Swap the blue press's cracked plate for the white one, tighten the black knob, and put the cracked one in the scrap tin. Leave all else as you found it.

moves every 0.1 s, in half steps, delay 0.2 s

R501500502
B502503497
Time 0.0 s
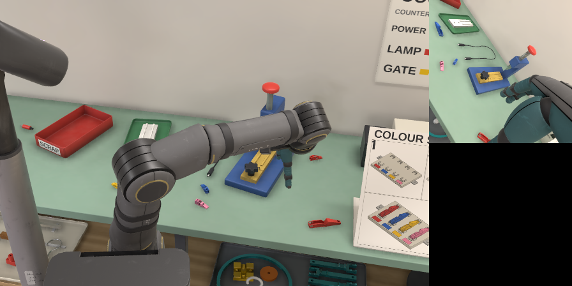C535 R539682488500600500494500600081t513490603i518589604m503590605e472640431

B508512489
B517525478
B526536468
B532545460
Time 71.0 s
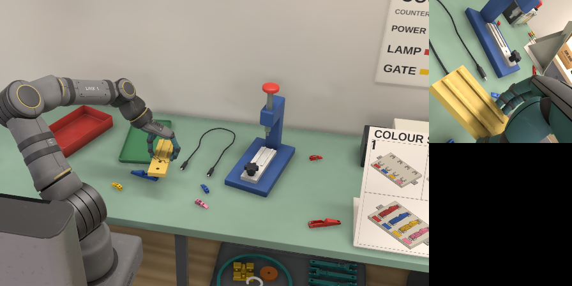C535 R463729565500600491600500496043t513509605i518564605m503564605e395657509

R416500561501414502500
R416500561501414502500
R416498561500414500500
R416498561500414500500
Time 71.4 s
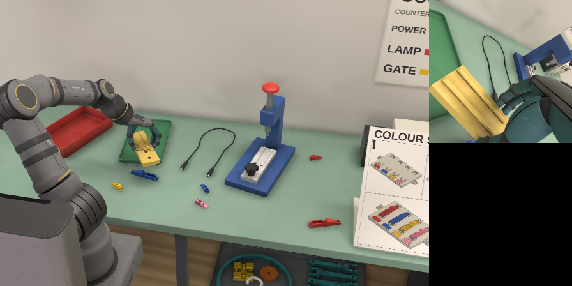C535 R449729576504600492589500545043t513509605i518564605m503564605e395651500

R416500561501412502500
R417500561501412502500
R418500563501412502500
R418498563501414502500
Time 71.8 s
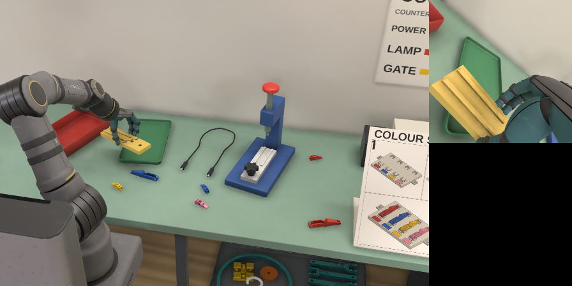C535 R434729586508600494556500583043t513509605i518564605m503564605e401647497

R418498563501414502500
R417496561501414502500
R417496561501412502500
R417496561501412502500
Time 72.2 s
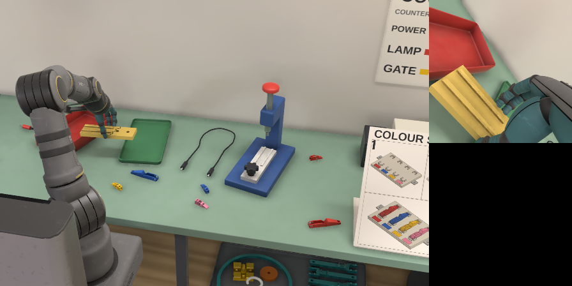C535 R420729597510599498508501600043t513509605i518564605m503564605e412645501

R418498563499414504500
R420504562499416504500
R421510559499418504500
R426514555499422504500
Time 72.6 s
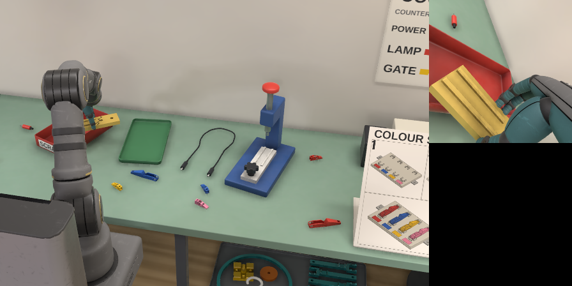C535 R406729607510599503458501591043t513509605i518564605m503564605e421648510

R435516550499430504500
R450514539499446504500
R467512526501462504500
R484506514501480502500
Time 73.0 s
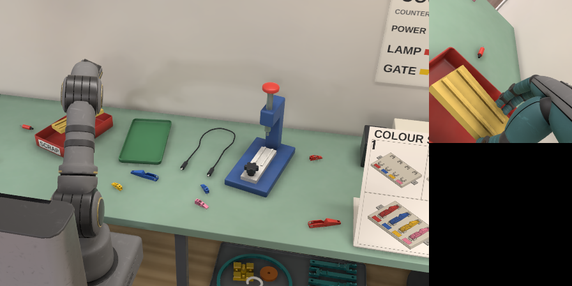C535 R393731616507600506423501564043t513509605i518564605m503564605e426659524

R496502506
hold
hold
hold
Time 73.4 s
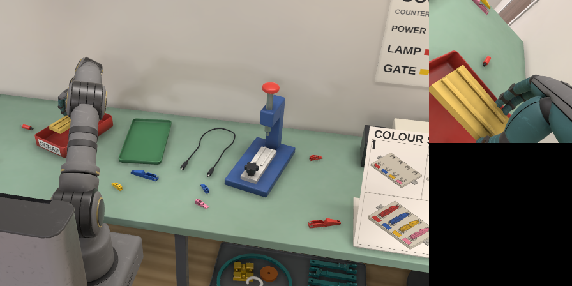C535 R390733619505600507416501554043t513509605i518564605m503564605e426666530

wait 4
R502504499t500520497
R501514497
R499534498
R499548498
R499556498e496518512
R502554499
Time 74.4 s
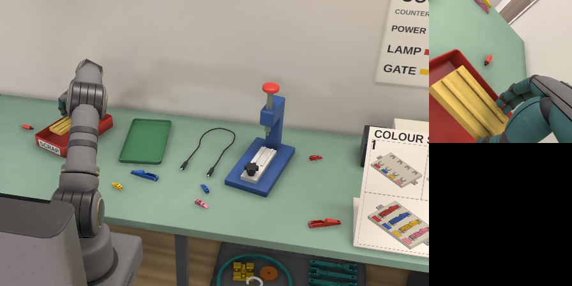C535 R390735619505600507416500554043t512509605i518564605m503564605e427667530

R500542500
R502532499t500516498i500490498m501494499
R502516499t500505500i500497500m500498500
R502510499t500499500i500501500m500501500
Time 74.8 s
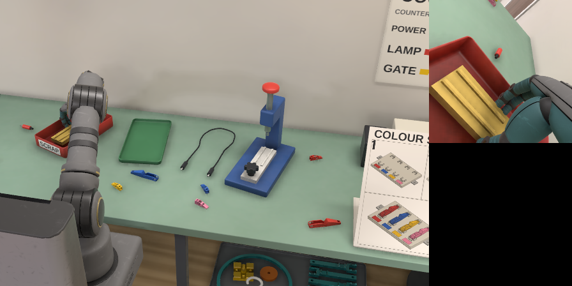C535 R389744619505600507416501554043t512509605i518564605m503564605e426670532

Rt500499500i500501500
Rt500499500i500502500m500502500
Rt500498500i500502500m500503500
Rt500495500i500507500m500507500
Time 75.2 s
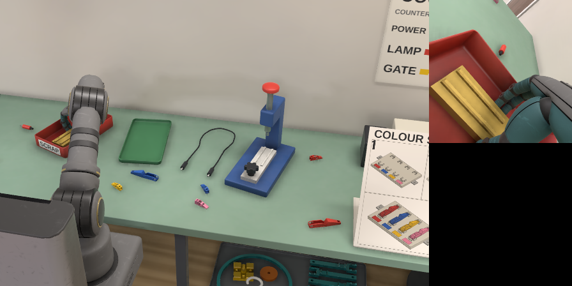C535 R389747619505600507416500554047t512507605i518565605m503566605e426671533

Rt500493500i500510500m500510500
Rt500496500
Rt500499500
R502496499t500501500
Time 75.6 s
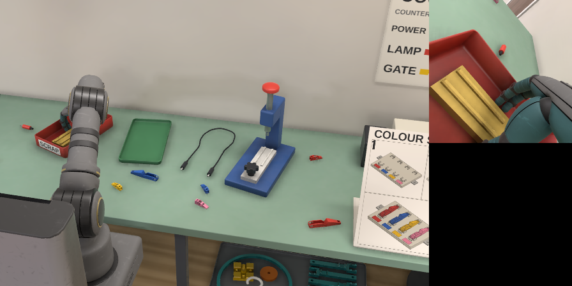C535 R389747619505600507416500554058t512502605i518572605m503573606e426671533

R502488499
R502476499
R501454497
R501434496
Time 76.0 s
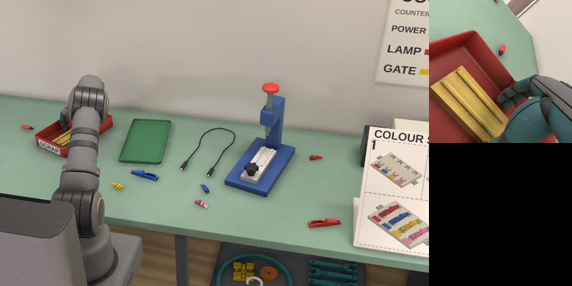C535 R389746619505600507416500554063t512501605i518576605m503577605e426671533

R499418485498506501500
R496414470496512501500t500497500i500504500m500503500
R491416450495524504500m500504500
R487422433494530506500
